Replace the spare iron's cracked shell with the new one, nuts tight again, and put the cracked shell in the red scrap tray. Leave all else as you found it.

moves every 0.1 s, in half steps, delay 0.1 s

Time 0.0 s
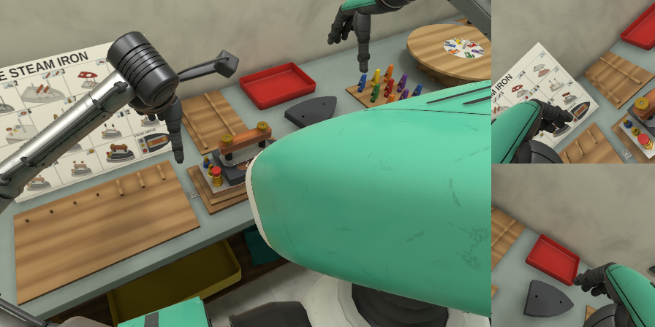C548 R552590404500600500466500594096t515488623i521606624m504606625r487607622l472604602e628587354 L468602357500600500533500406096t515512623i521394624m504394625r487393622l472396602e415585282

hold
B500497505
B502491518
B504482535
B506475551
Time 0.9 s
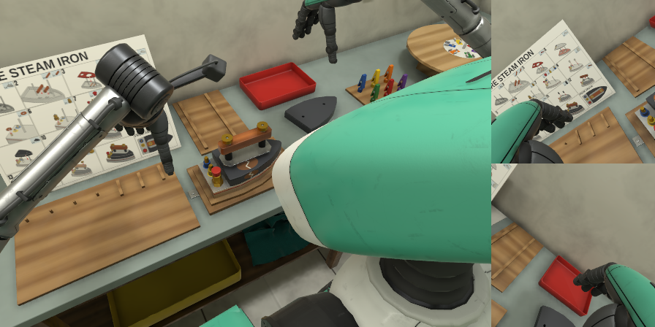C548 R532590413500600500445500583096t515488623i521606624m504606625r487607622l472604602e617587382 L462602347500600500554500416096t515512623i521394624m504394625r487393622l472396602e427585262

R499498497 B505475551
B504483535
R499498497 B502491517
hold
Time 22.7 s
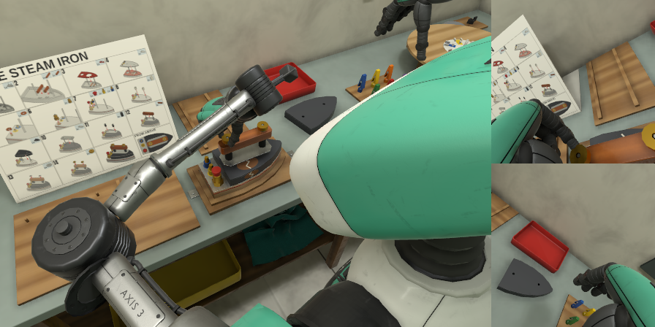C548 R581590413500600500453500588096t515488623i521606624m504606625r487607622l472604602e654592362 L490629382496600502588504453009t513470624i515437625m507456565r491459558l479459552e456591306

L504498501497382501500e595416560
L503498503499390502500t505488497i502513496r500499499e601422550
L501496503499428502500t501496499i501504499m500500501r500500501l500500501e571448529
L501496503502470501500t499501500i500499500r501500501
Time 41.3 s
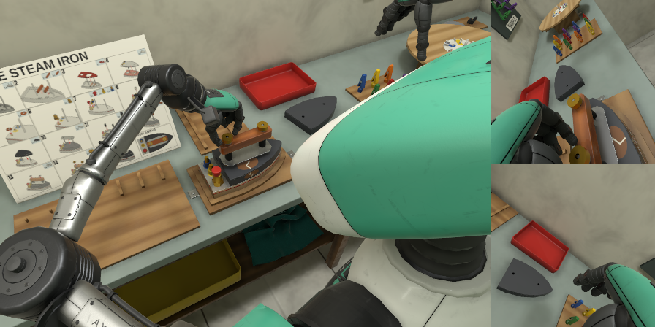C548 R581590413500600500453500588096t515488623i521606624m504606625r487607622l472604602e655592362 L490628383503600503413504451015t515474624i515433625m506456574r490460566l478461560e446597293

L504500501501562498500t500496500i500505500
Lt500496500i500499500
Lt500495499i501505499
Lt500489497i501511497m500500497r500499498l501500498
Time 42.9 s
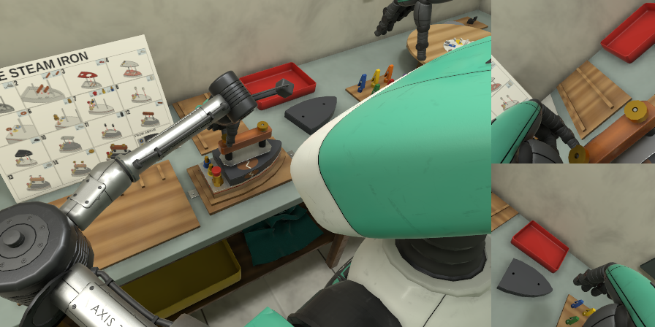C548 R581590413500600500453500588096t515488623i521606624m504606625r487607622l472604602e655592362 L490628382498600504565504424009t515470624i516437625m507456564r490459557l479460552e448584295

L503498499499374502500e589468592
L504498499497374503500e605446583
L502498501497372503500r500498499l500499499e612450573
L503496499497384501500t503488497i502512496r500499499
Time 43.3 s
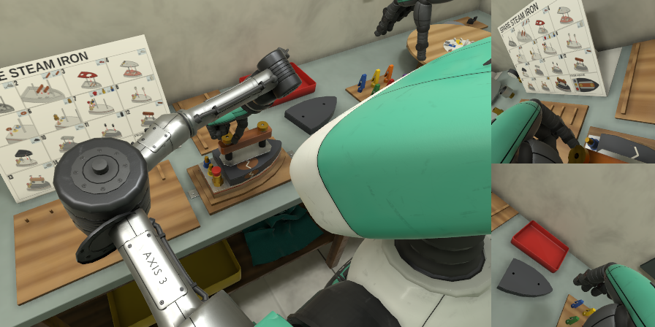C548 R581590413500600500453500588096t515488623i521606624m504606625r487607622l472604602e654592362 L490628382496600501600504492010t514471624i516438625m507455563r490458556l478459551e467575311

L503496499497428501500t501496499i500503499r500501500l501500500e560502535
L501498498497472501500t500501500i500499500r500501501l500501501
Li500499500
Lt500502500i500498500
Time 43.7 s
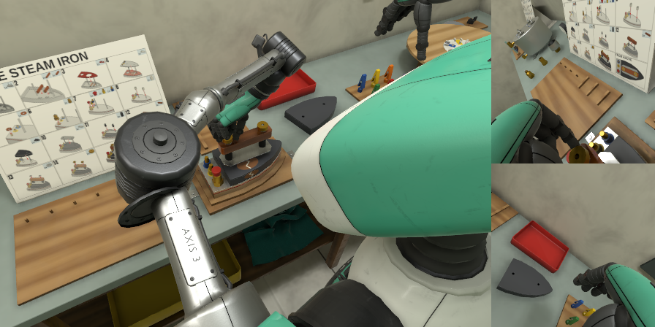C548 R581590413500600500453500588096t515488623i521606624m504606625r487607622l472604602e655591362 L490628382495600499597505524013t514473624i516436625m507455563r490459557l478459552e475575316

Lt500502500i500498500
Lt501505500i500495500m500501502r500501502l501500501
Lt501504500m500501506r500500504l501501504
Lt501502500r500501503l501501503
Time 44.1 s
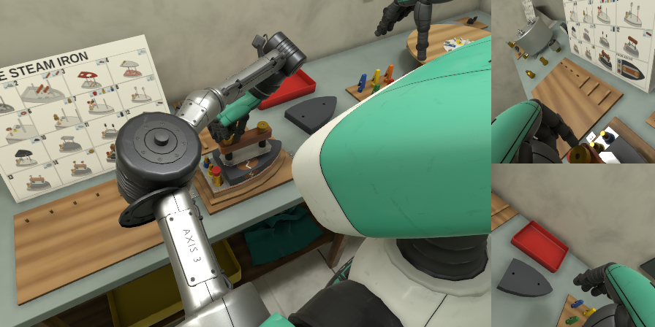C548 R581590413500600500453500588096t515488623i521606624m504606625r487607622l472604602e655592362 L490628382495600498597505524018t515477624i516431625m507456565r490459559l478460553e475575316

Lm500500506r500499504l501502503
L500500500500512500500i499499500m500500506r500500504l501502503
L501498503500554500500e467472472
L500498500500598500500l500500502e439452443
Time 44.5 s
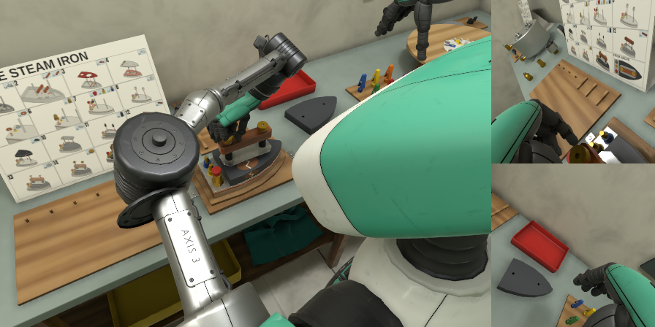C548 R581590413500600500453500588096t515488623i521606624m504606625r487607622l472604602e655592362 L490628383495600500600505499019t515477624i515429626m507456573r490459564l479462558e472573314

L499498497500620500500r500500502
L499498496501626498500l500499501
L499498497501626498500
L498498499500624500500r500501501l500499501
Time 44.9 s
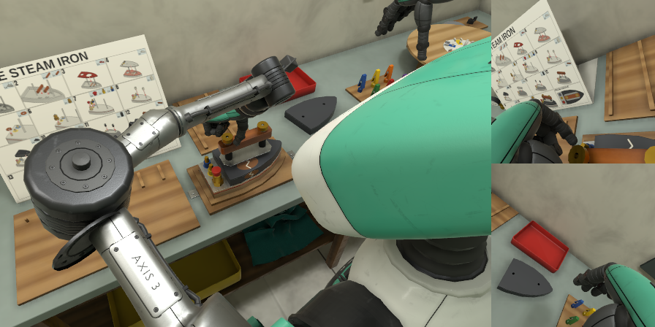C548 R581590413500600500453500588096t515488623i521606624m504606625r487607622l472604602e655592362 L490628382496600502571504429019t515477624i515429626m507456574r490459565l479461559e454570298

L498500499502618501500l500500501e431532419
L498498499503614499500
L497498501501606498500
L497498503501598498500
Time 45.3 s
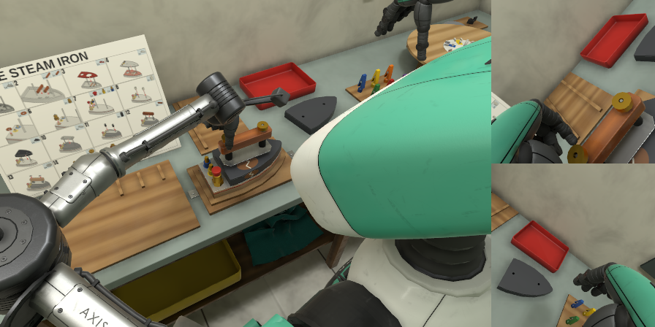C548 R581590413500600500453500588096t515488623i521606624m504606625r487607622l472604602e654592362 L490628382499600504489504401019t515477624i515429626m507456574r490460566l478461560e443577284

L497500503501594498500
L497500503501592498500
L499500504501592498500e507586534
L499502502499600497500t500495500i500506500e525590557
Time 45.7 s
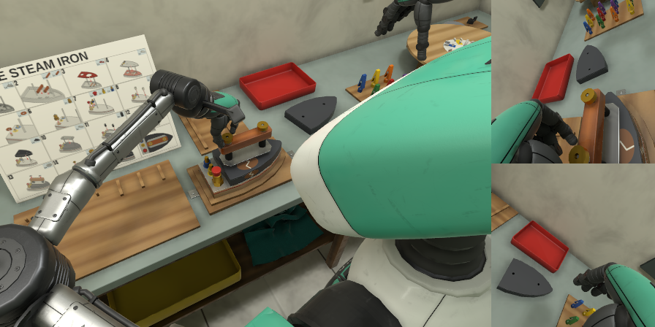C548 R581590413500600500453500588096t515488623i521606624m504606625r487607622l472604602e654592362 L490628383501600504436504423019t515477624i515429626m507456574r490460566l478461560e442590286

L498504499497612497500
L500500500499600497500i500506500
L504498501501558498500t499496500i500501500
Lt499496500
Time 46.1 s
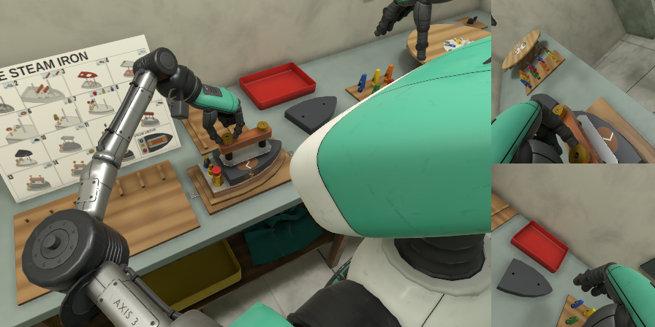C548 R581590413500600500453500588096t515488623i521606624m504606625r487607622l472604602e654592362 L490628383505600502403505476012t515473624i515435626m507456574r490460566l478461560e450598299

Lt500498499i501505499
Lt501491497i502511497m499500498r500499498l501499498
Lt502485496i503517495m500500497r500500497
L500500500500476500500t502484495i503517494m500500497r500500497l501500497
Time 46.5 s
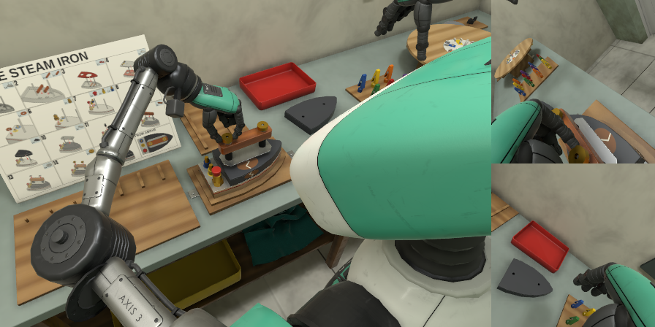C548 R581590413500600500453500588096t515488623i521606624m504606625r487607622l472604602e654592362 L490628383505600502403505476010t515471624i516437625m506456572r490459564l479460558e450598299

L498500499499430502500t501483495i502516495m500500497r500500497l501500497
L497498497500396500500m500500497r500500497e448480423
L499498496501390498500m500500497r500500497l500500498
L499498497503396499500t502484495m500500497r500500497l500500498
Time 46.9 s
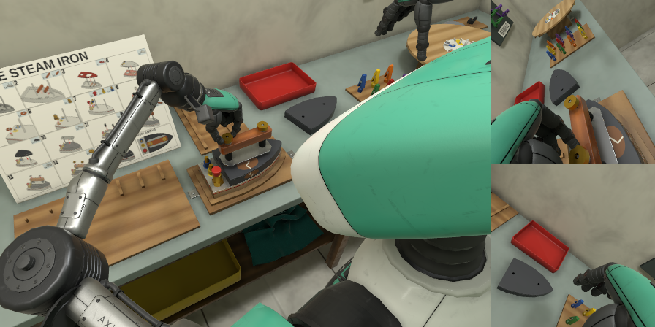C548 R581590413500600500453500588096t515488623i521606624m504606625r487607622l472604602e655592362 L490628383503600504434504425009t514470624i516437625m507456568r490460561l479460555e442595287

L501498498502400501500
L501498498500402500500m500500497r500499497l500499498
L501498498500398500500
L501498498500390500500m500500497l500499498
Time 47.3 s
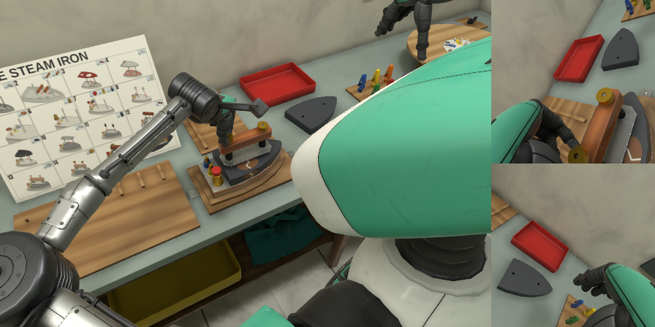C548 R581590413500600500453500588096t515488623i521606624m504606625r487607622l472604602e654592362 L490628382500600504498504400009t514470624i515437625m507456565r490459558l479460553e441587285

L501498498502382501500t504485496i503517494m500499498r499499499
L501498498499376502500
L502498501499374502500
L504498499497374501500t502484495r500499499l500499499e589468590
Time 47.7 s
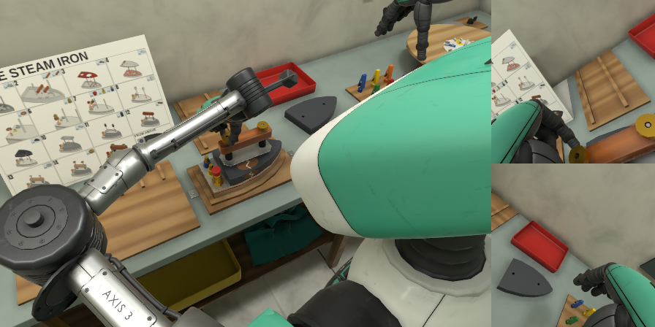C548 R581590413500600500453500588096t515488623i521606624m504606625r487607622l472604602e654592362 L490628382497600504575505433010t515471624i516438625m507455563r490458557l478459551e452583300

L504498499497374501500e606438579
L503498499497372501500e612450573
L503496499497388503500t502489497i501510497
L501496498497432501500t501497499i500502499e554506533
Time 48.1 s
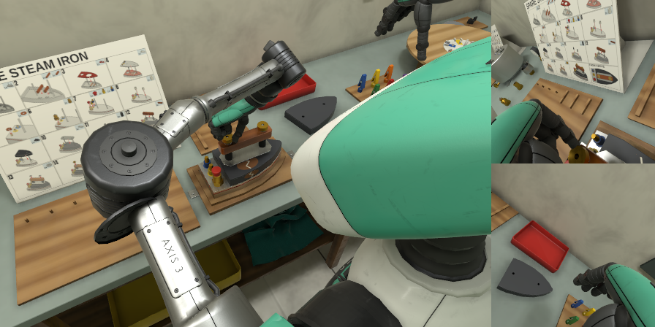C548 R581590413500600500453500588096t515488623i521606624m504606625r487607622l472604602e654592362 L490628382495600499598505520010t514471624i516437625m507455563r490458556l478458551e472575314

L501498498t501501500i500499500
Lt501502500i500499500
Lt501502500i500498500
Lt500502500i500498500
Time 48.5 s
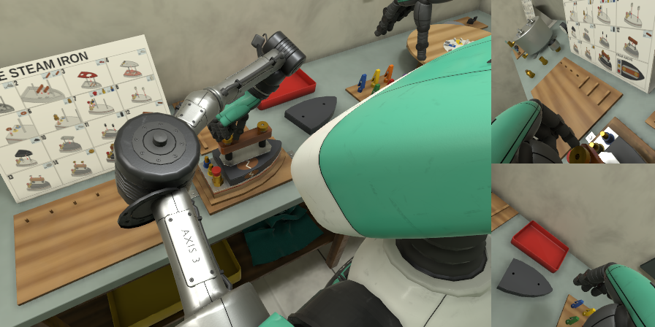C548 R581590413500600500453500588096t515488623i521606624m504606625r487607622l472604602e655592362 L490628382495600499597505524013t515473624i516435625m507455563r490458556l478458551e474576316

Lt500504500i500495500m500501503r500501502l500501502
Lt500503500i499496500m500501506r500503503l500501503
Li499497500m500502507r500501506l501502506
Lm500501507r500501504l500501504
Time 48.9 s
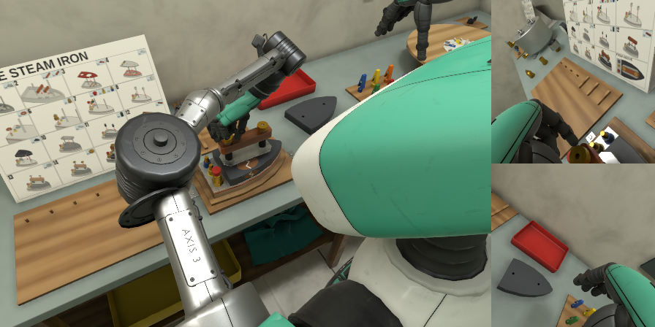C548 R581590413500600500453500588096t515488623i521606624m504606625r487607622l472604602e655592362 L490628382495600499597505524018t515477624i515430625m507457569r490460561l478460555e474576316

L500500500500514500500i500499500m500500505r500500503
L500500500500560500500m500500502r500500502l500500502e464466469
L500498500500602500500m500499502r500500502e438448441
L499496496500622500500r500500502
